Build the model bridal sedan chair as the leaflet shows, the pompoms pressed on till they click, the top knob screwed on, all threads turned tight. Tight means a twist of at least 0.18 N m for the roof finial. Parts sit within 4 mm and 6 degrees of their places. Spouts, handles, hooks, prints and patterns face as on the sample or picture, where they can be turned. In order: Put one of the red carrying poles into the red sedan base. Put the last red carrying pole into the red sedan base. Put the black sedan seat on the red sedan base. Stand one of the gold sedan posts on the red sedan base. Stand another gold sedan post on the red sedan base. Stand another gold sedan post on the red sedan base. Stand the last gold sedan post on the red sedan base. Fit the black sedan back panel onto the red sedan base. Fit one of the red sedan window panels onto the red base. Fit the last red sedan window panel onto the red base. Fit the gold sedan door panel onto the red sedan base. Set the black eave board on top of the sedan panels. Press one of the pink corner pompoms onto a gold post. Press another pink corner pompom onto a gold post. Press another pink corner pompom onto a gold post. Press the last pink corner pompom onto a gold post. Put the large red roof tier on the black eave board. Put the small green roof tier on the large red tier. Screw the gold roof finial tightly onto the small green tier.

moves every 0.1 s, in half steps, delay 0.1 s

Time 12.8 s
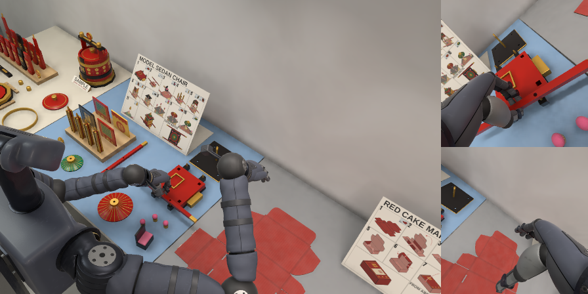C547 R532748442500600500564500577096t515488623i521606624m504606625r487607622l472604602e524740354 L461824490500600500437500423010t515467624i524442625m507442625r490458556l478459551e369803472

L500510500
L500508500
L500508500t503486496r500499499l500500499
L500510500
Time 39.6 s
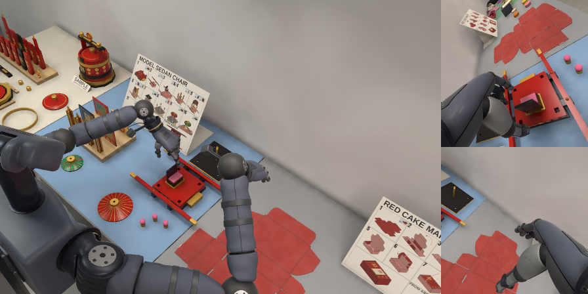C547 R532748442500600500564500577096t515488623i521606624m504606625r487607622l472604602e524740354 L463801516503600499411503546047t515494624i515408626m506456574r490460566l478461560e367773506

L432482532500464500500t500494500i500511500
L432484532501464502500t500496500i500511500
L432486532499464502500t500498500i500504500
L432486532498464501500t500498500i500503500
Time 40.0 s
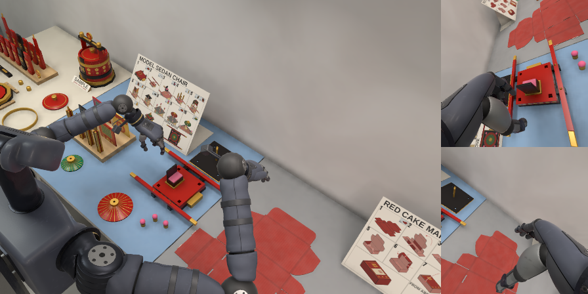C547 R532748442500600500564500577096t515488623i521606624m504606625r487607622l472604602e524740354 L448797523503600500402502520032t515485624i515422626m506456574r490460566l478461560e350773506

L432486532500466500500t500501500i500502500
L432486532501466502500t501496499i501508499m500500499r500499499l501500499
L432486532501464502500t500498500i500501500m500501500r500499500l501500500
L432486532501464502500i500499500r500500501
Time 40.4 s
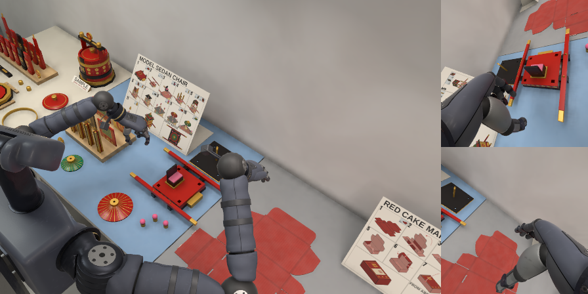C547 R532748442500600500564500577096t515488623i521606624m504606625r487607622l472604602e524740354 L433794530502600501400502493027t515483624i515426625m506456574r490460565l479461559e335771505

L431488530499464502500m500500501r500500501
L432488532498464501500
L432486532500466500500
L432486532501466502500
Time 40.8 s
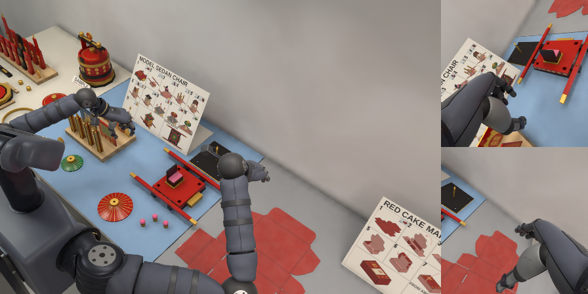C547 R532748442500600500564500577096t515488623i521606624m504606625r487607622l472604602e524740354 L417791537502600500406502466028t515483624i515424625m506457575r490460566l479461560e321765502

L434486531501464502500
L434486531498464501500
L432488532498464501500
L432494532501466502500
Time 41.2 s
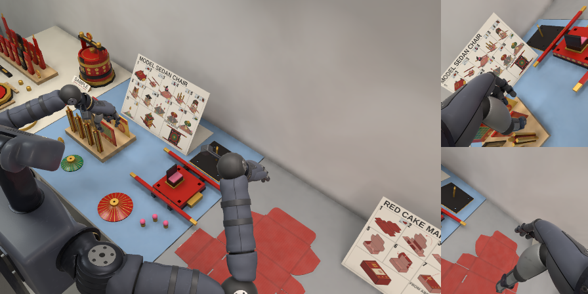C547 R532748442500600500564500577096t515488623i521606624m504606625r487607622l472604602e524740354 L402788544501600500419501442028t515483624i515424625m506457575r490460566l479461560e309757498

L437500528501468502500e456450483
L452512522500474500500
L469522515500482500500
L485518506499490502500
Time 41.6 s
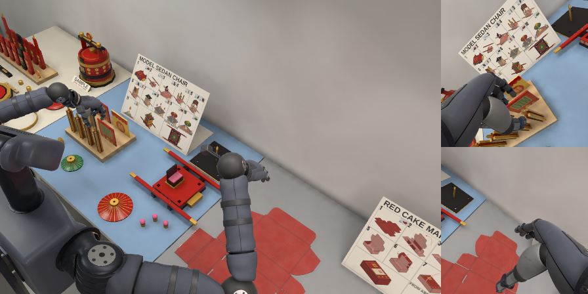C547 R532748442500600500564500577096t515488623i521606624m504606625r487607622l472604602e524740354 L390789549501600500434501425028t515483624i515424625m506457575r490460566l479461560e302749495

hold
L502500499500500500500
hold
L499500498
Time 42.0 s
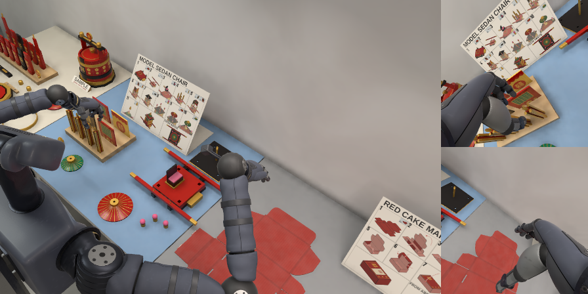C547 R532748442500600500564500577096t515488623i521606624m504606625r487607622l472604602e524740354 L389791550500600500436500423028t515483624i515424625m506457575r490460566l479461560e302749495

hold
L500504500t500495500i500504500
L501520502500498500500i500505500
L501538502t500495500i500505500
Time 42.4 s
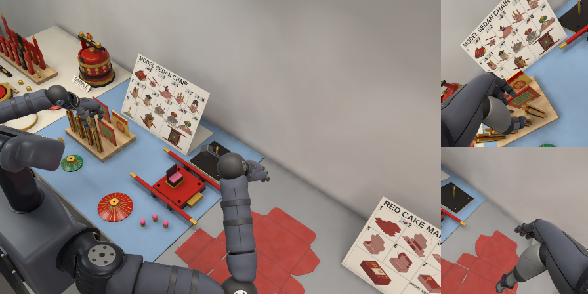C547 R532748442500600500564500577096t515488623i521606624m504606625r487607622l472604602e524740354 L389793550500600500436500423023t515479625i515427626m506457575r490460566l479461560e302750495

L501548502t500495500i500505500
L501550502t500496500i500505500
L500542500t500496500i500505500
L500528500t500495500i500506500
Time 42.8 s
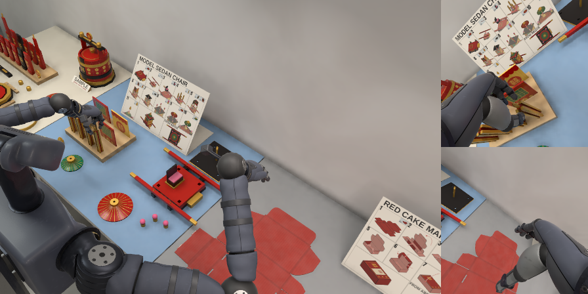C547 R532748442500600500564500577096t515488623i521606624m504606625r487607622l472604602e524740354 L390803550500600500436500423015t515474625i515432626m506457575r490460566l479461560e302754494

L500514500t500495500i500506500
Lt500495500i500506500
Lt500495500i500506500
Lt500499499i500503499
